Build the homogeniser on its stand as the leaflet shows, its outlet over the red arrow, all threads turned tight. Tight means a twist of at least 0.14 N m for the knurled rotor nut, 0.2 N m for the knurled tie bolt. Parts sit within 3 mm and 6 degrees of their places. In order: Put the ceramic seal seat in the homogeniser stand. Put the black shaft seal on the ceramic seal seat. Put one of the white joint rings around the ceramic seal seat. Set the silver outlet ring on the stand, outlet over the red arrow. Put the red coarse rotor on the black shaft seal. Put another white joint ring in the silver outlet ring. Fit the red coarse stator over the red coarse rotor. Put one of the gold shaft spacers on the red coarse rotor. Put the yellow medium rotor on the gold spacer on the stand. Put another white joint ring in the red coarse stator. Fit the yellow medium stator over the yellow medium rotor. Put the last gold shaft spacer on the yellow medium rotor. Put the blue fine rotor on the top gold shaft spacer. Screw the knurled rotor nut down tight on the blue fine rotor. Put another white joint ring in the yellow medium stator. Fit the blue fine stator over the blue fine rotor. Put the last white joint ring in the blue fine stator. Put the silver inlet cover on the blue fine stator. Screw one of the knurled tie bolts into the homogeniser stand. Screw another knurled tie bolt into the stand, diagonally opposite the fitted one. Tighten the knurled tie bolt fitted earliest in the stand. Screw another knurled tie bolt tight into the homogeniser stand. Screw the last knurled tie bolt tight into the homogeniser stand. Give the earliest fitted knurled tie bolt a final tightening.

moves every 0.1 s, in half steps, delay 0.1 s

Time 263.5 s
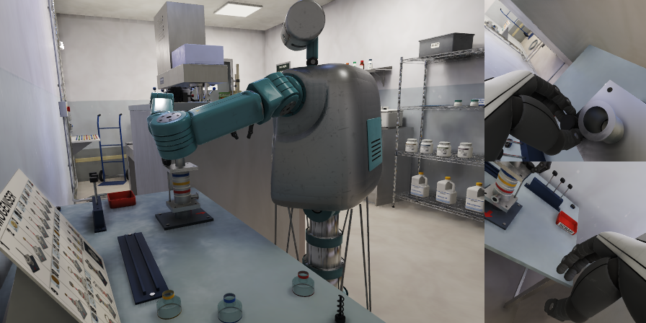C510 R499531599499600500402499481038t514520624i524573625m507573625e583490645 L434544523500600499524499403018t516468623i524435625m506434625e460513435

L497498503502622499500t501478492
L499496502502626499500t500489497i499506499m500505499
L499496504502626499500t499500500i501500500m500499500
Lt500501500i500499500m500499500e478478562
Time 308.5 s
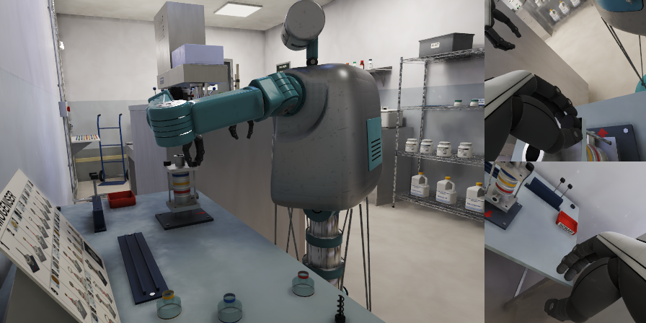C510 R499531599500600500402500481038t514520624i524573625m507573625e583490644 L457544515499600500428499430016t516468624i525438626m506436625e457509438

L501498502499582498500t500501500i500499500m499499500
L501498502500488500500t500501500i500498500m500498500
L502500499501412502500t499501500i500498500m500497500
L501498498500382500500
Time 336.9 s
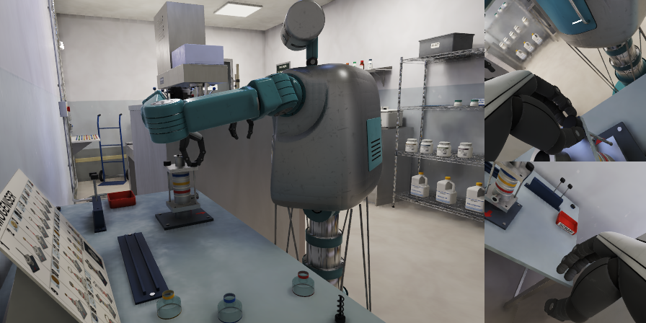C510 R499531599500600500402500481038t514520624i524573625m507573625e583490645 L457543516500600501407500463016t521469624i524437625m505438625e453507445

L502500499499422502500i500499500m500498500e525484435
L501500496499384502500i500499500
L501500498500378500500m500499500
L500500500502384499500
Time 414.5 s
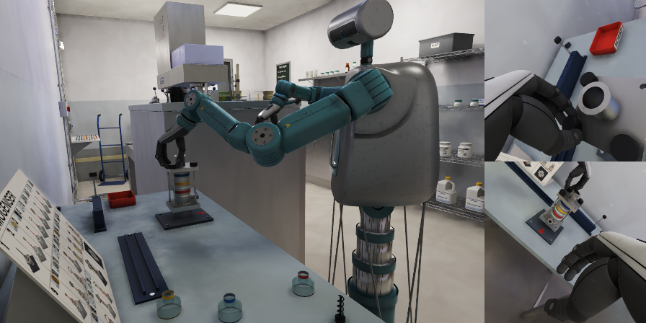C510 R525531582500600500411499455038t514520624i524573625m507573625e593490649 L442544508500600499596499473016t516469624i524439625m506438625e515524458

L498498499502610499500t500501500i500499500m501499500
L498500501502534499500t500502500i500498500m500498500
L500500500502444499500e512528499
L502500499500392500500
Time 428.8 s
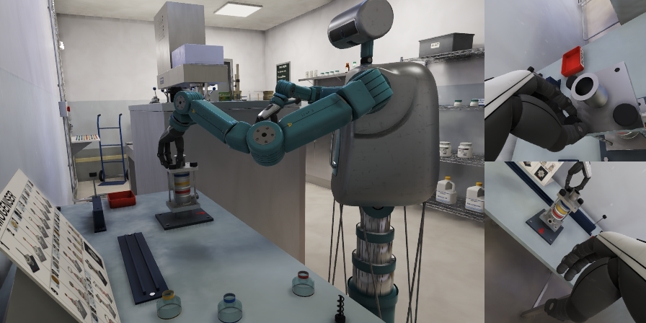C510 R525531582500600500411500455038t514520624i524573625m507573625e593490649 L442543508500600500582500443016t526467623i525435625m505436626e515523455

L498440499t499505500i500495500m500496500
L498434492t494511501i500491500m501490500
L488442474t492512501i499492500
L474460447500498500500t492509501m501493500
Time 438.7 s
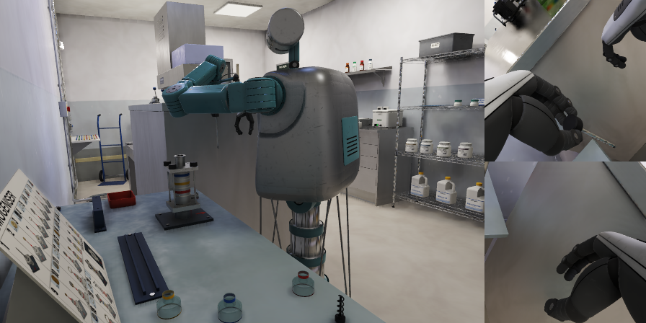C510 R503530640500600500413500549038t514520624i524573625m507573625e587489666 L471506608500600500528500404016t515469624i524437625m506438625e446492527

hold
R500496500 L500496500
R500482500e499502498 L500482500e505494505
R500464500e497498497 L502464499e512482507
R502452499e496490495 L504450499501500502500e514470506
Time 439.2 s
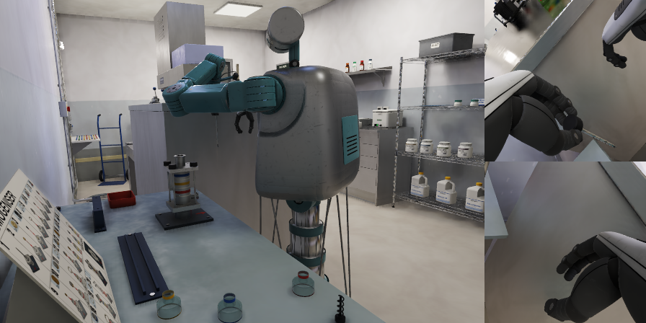C510 R502527640500600500413500549038t514520624i524573625m507573625e587489666 L470503608500600500528500404016t515469624i524437625m506438625e447491528

R502446499e495486495 L503444497e515464508
R500452500e495486495 L500452500e512468505
R498458501e495484495 L498460501e511470503
R498464501e496482495 L498464501e511470501
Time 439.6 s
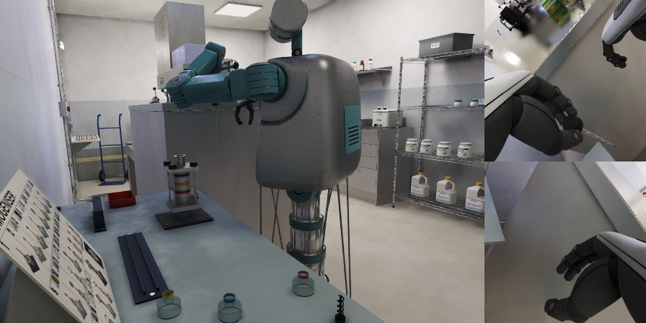C510 R503516640500600500413500549038t514520624i524573625m507573625e585486664 L471492607500600500528501404016t515469624i524437625m506438625e450483529

R500462500e496482493 L500462500e511470501
R500468500e498486492 L500468500e511474501
R500482500e496500493 L498480501e509488504
Re496510495 Le505500505
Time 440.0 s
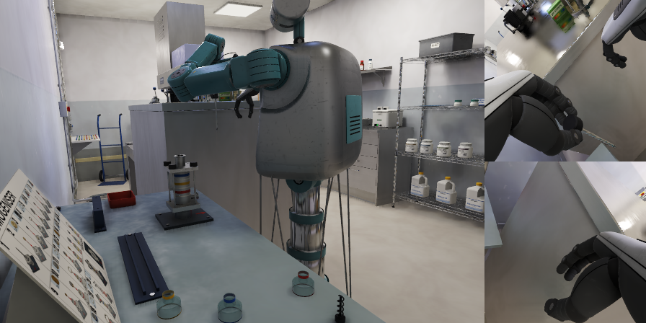C510 R503509640500600500413500549038t514520624i524573625m507573625e585483663 L471485607499600501528501404016t515469624i524437625m506438625e452478529

hold
hold
R500498500
hold
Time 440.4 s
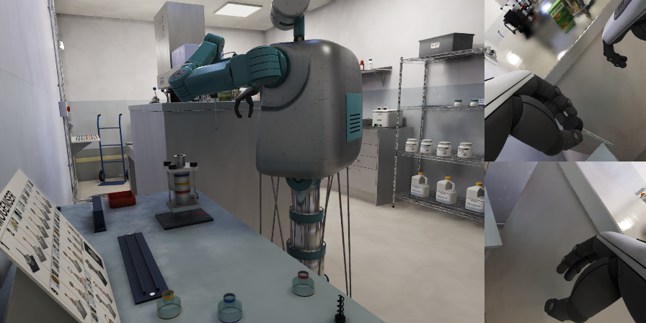C510 R503510640500600500413500549038t514520624i524573625m507573625e585484663 L470485608500600500528500404016t515469624i524437625m506438625e453479530

B499500501
B499500507
B499499517
L500500500 B498499528
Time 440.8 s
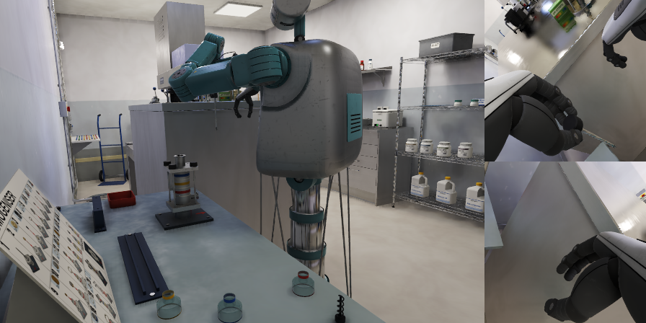C510 R501510639500600500412500548038t514520624i524573625m507573625e584484663 L470485606499600500529501404016t515469624i524437625m506438625e453479529

B498498539
B497498549
B496497557
B496497564
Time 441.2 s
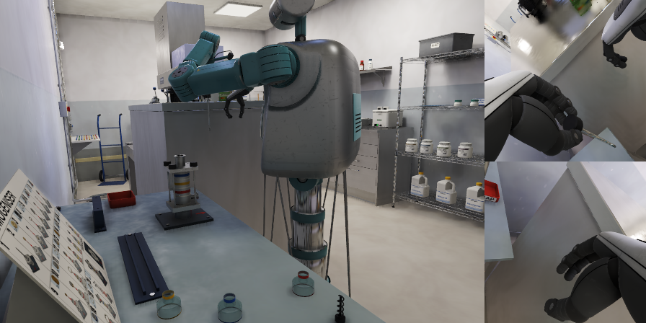C510 R489510631500600500407500536038t514520624i524573625m507573625e570484665 L462485595499600500542501409016t515469624i524437625m506438625e455479517

B496497570
B495497574
B495497577
B495496578
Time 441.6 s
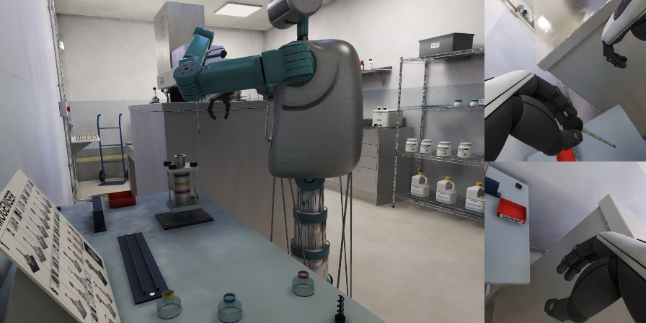C510 R470510612500600500401500512038t514520624i524573625m507573625e537484664 L453485570499600500563501422016t515469624i524437625m506438625e466479491

B495496577
B495497574
B496497569
L499500498499500498500 B496497564
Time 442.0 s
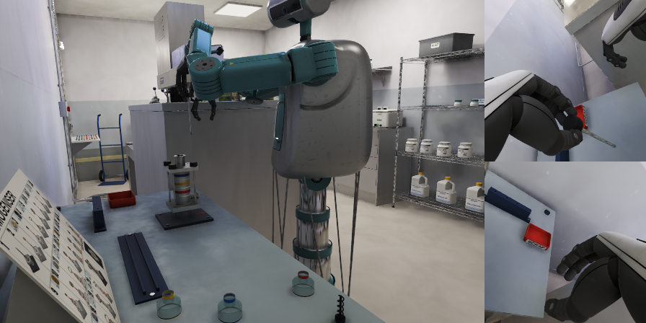C510 R459510593500600500400500492038t514520624i524573625m507573625e517484659 L450485548499600500577501436016t515469624i524437625m506438625e477479476

B496498557
L501498502 B497498548
B498498538
B498499528
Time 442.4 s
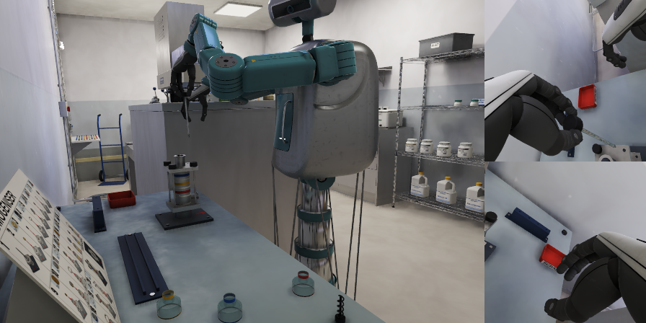C510 R452509576500600500403500476038t514520624i524573625m507573625e497484650 L451485530500600500586500450016t515469624i524437625m506438625e491479463

B498499517
hold
hold
hold
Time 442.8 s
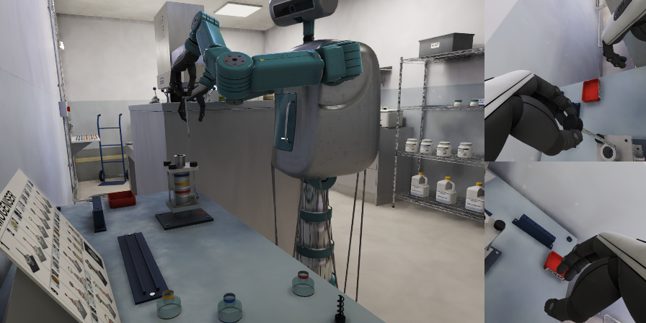C510 R451509571500600500404500472038t514520624i524573625m507573625e491484646 L452485526500600500589500454016t515469624i524437625m506438625e496479459

hold
hold
hold
hold
hold
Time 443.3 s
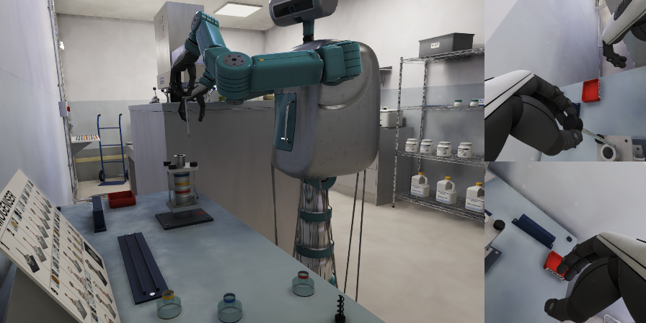C510 R451509572500600500404500472038t514520624i524573625m507573625e492484646 L452485526500600500589500454016t515469624i524437625m506438625e496479459

L496512501t501481494i498511496m500507497e502498491
L495526504500502500500e503494482
L495548504e507498473
L497562503e509512474
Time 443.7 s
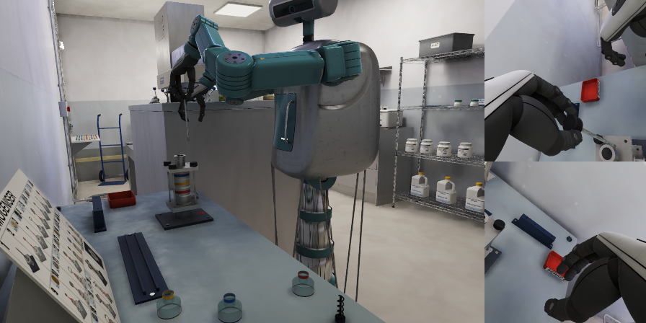C510 R451510572500600500404500472038t514520624i524573625m507573625e492484646 L451489527500600500588500453016t515469624i524438625m506438625e496478458

L500560500
L500548500
L500526500
L500510500
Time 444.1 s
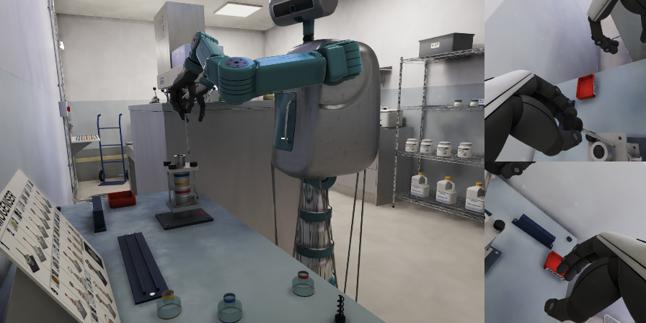C510 R451510572500600500404500472038t514520624i524573625m507573625e492484646 L451501527500600500588500453016t514470624i524438625m506438625e498483454

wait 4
Lt503481494
L498498501
hold
hold
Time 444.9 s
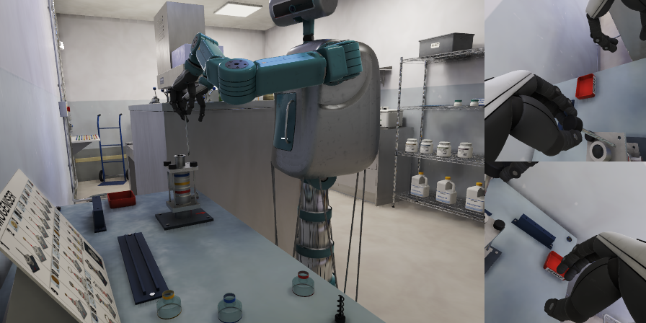C510 R451509572500600500404500472038t514520624i524573625m507573625e492484646 L451501527500600500588500453016t515470624i524438625m506438625e498483454

hold
L499508511499500504500
L498518521500500506500
L499522525500500506500
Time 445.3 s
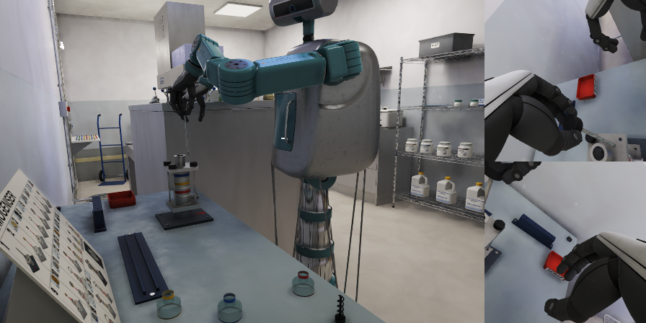C510 R451509572500600500404500472038t514520624i524573625m507573625e492484646 L450502528498600500588501453016t515470624i524438625m506438625e498483454

L498520523499500504500
L498516513
L499516504
L500516500
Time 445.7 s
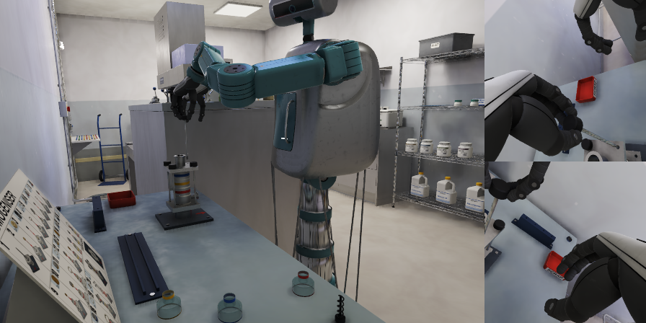C510 R451509572500600500404500472038t514520624i524573625m507573625e492484646 L450506532496600499588503453016t515470624i524438625m506438625e497485457

L500516500
L500516500
L500516500
L499510498
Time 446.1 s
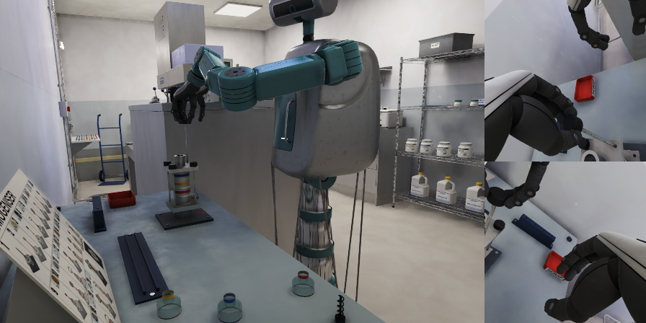C510 R451509572500600500404500472038t514520624i524573625m507573625e492484646 L450510532496600499588503453016t515470624i524438625m506438625e498488457

hold
L500500500
Lt504481494i497511496
hold
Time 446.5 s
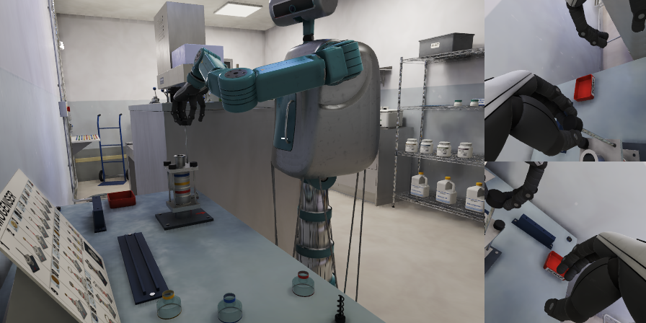C510 R451509572500600500404500472038t514520624i524573625m507573625e492484646 L450510532496600499588503453016t515470624i524438625m506438625e498488456

hold
hold
L500522500
L500548500
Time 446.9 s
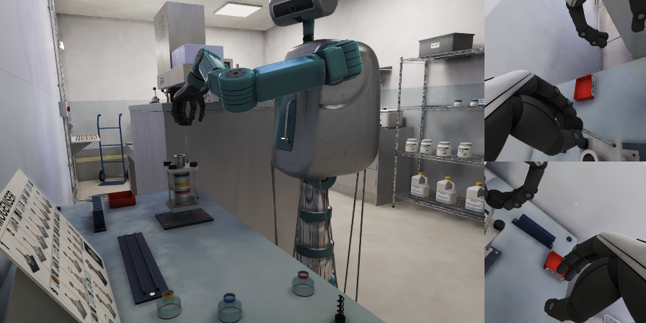C510 R451509572500600500404500472038t514520624i524573625m507573625e492484646 L450510532496600499588503453017t516470624i523437625m506439625e498488456

L500574500
L499586498
L501592498
L502586499e519540493
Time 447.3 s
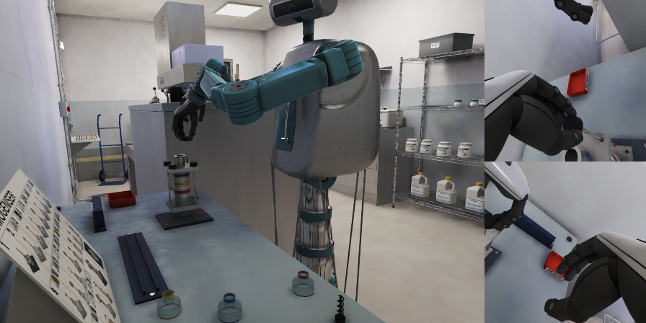C510 R451509572500600500404500472038t514520624i524573625m507573625e492484646 L450528532496600499588503453017t516470624i523437625m506439625e502498455

L500570500e515530494
L500550500
L500528500t501481494
L500508500
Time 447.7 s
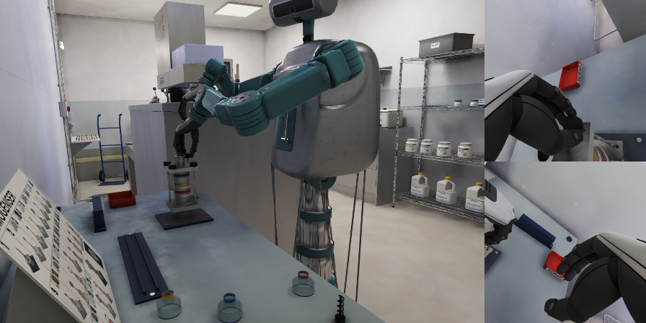C510 R451509572500600500404500472038t514520624i524573625m507573625e492484646 L450540532496600499588503453017t516470624i523437625m506439625e504503455

hold
hold
L500504500502500499500
L498510501
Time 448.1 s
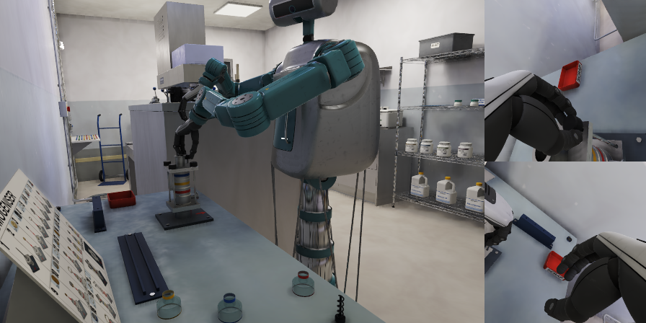C510 R451509572500600500404500472038t514520624i524573625m507573625e492484646 L450540532496600500588503453017t515470624i523437625m506438625e504504455

L498514499
L500512500
L500508500499500498500
hold
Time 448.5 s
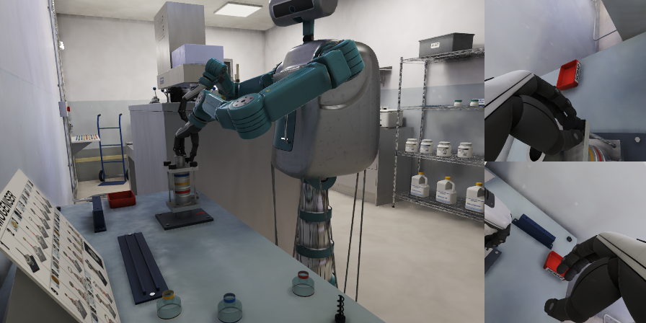C510 R451509572500600500404500472038t514520624i524573625m507573625e492484646 L450543532497600500588503453017t515470624i523437625m506438625e505505455

hold
hold
L500500500500540500500t502477492i498513496m500508497
L500500500499580498500t503471488i498516494m499511495
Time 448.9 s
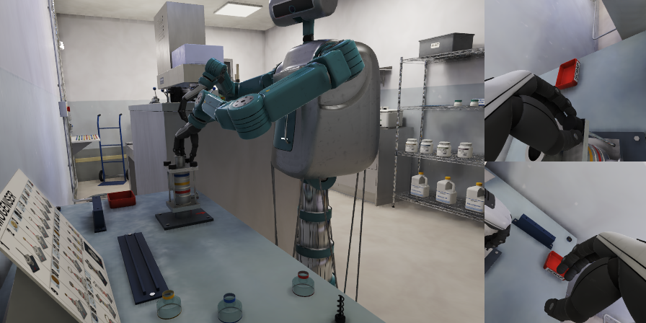C510 R451509572500600500404500472038t514520624i524573625m507573625e492484646 L450543532497600500583502444016t515469624i523437625m506438625e505504454

L499502498499598496500t502485496i499508498m500506498
L498502501499598496500t500501500i499500500m500501500e479458506
L498502501499588496500t500502500i500499500m500499500
L498502499499528498500t500502500i500498500m500498500
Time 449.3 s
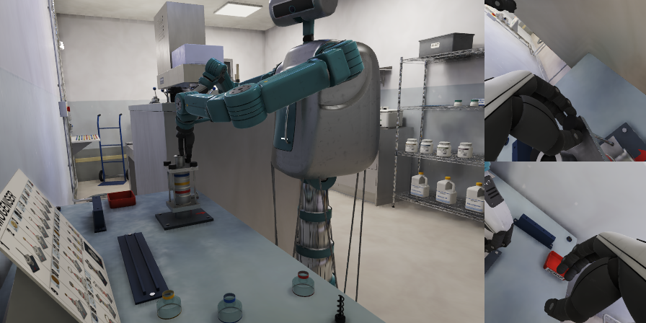C510 R451510572500600500404500472038t514520624i524573625m507573625e491484646 L449543532500600500530500405019t515471624i523436626m506438625e501496454

L499502498500458500500t500502500i500498500m500497500
L501502498500416500500
L502500499500406500500t500501500
L501500502500406500500i500500499
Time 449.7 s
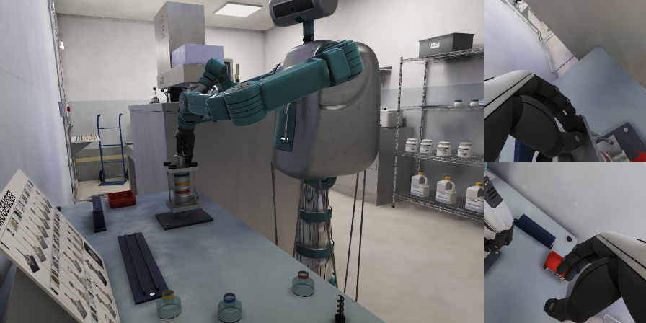C510 R451509571500600500404500472038t514520624i524573625m507573625e491484646 L449543531500600500568499427024t515473624i523434626m506435625e502497451

L501500502500398500500e497516532
L501500502500386500500
L499498502501376502500t500495500i500503500m500505500
L501500504498374501500i500503501e484508604
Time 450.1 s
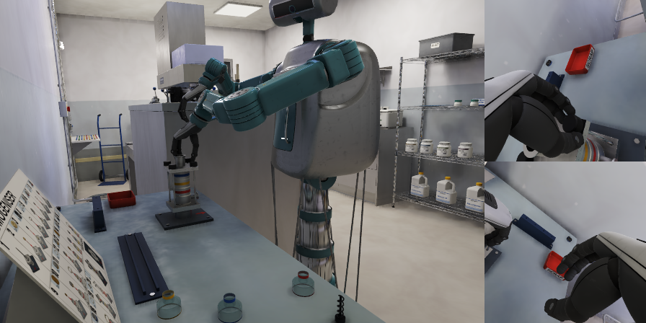C510 R451509571500600500404500472038t514520624i524573625m507573625e492484646 L449543531501600500599499486023t515473624i523434625m506435625e502500457

L501498502498436501500t500501500m500505500
L498498501498534501500t501501500i500504500m501500500
L499500498500600500500t501492498i500503499m500504498e507480415
L503500497500622500500t502479494i499507497m500508496
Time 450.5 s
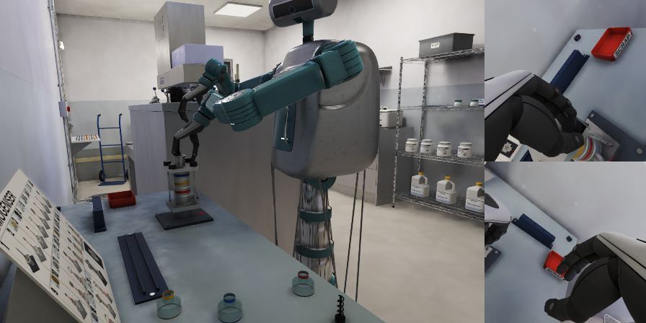C510 R451510572500600500404500472038t514520624i524573625m507573625e491484646 L449543532500600500600500504021t515474625i523438625m506438626e500501466

L502500499500618500500t502469489i498512495m499513494
L500500500500608500500t502469488i498515494m499515493
L500498500502600499500t501478492i498512496m499511495e497470476
L500498500502594499500t501493498i499504499m500504499
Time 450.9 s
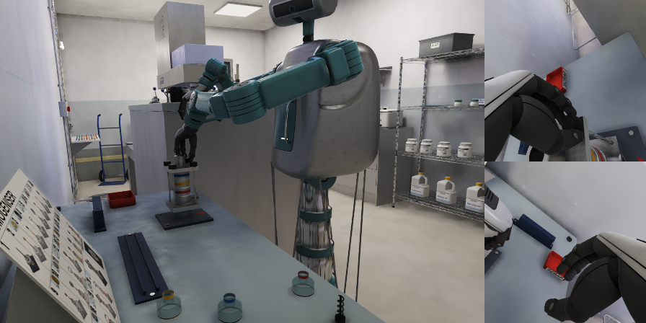C510 R451510572500600500404500472038t514520624i524573625m507573625e492484646 L449543531500600499566499424016t515469624i524437625m506439625e502494451

L498498499502590499500t501501500i500499500m501499500
L498498501502568499500t500502500i500499500m501498500
L500500500502504499500t499502500i500498500m500498500
L502500499499442498500t499502500e509506481
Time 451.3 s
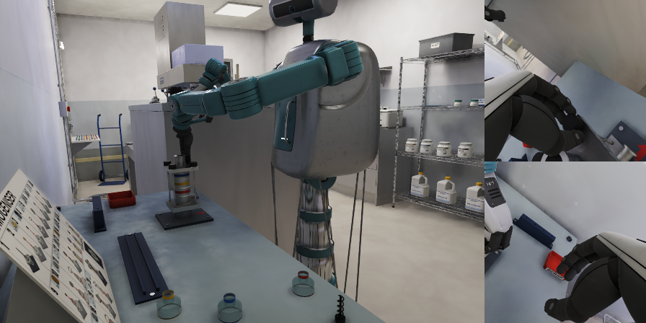C510 R451510572500600500404500472038t514520624i524573625m507573625e492484646 L449543531500600500531500405021t516472624i524435625m506436625e500493453

L502500499500412500500m500499500
L501500502500406500500t500500499
L501500502500402500500t500499500
L499498502500392500500
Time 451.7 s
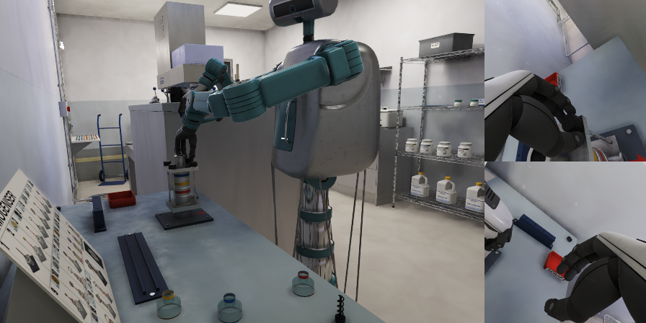C510 R451509572500600500404500472038t514520624i524573625m507573625e492484646 L450543531501600499577499436023t516472624i524434625m506435626e502494451

L499498502501382502500t499500501i500502500m500503500
L499498502501376502500t499496500i500505500m500505500
L501500502501386502500t499500500e484502596
L501500502498464501500i500505500m500501500
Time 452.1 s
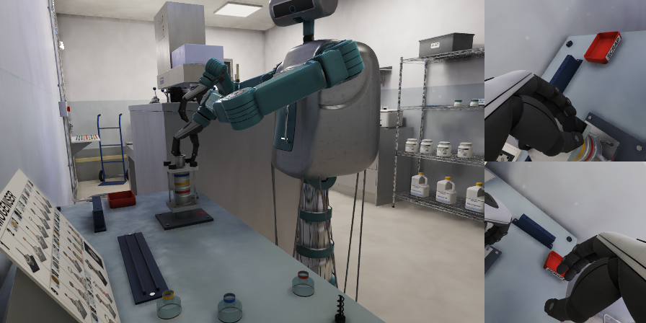C510 R451509572500600500404500472038t514520624i524573625m507573625e492484646 L449543532500600501597500524020t514472625i524437626m507438626e499500468

L500500500498558501500t502489497i499503498m500506497
L501500498499610498500t504476493i499507497m499511495
L501500498500622500500t504467487i498511495m499516492
L499500498500614500500t502470488i498513495
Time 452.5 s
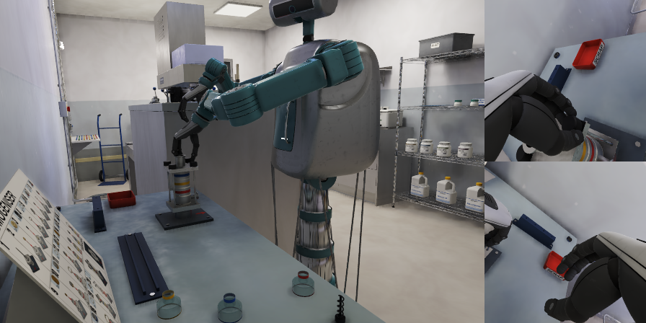C510 R451509571500600500404500472038t514520624i524573625m507573625e492484646 L450543532501600500597499476017t517470624i524437625m506438626e500497460

L499498498500602500500t500471488i497514495
L499498498502594499500t500481493i498509497m499511495e495468483
L498498499502590499500t500496499i500502499m500503499
L498498499502586499500t500501500i501499500m500499500
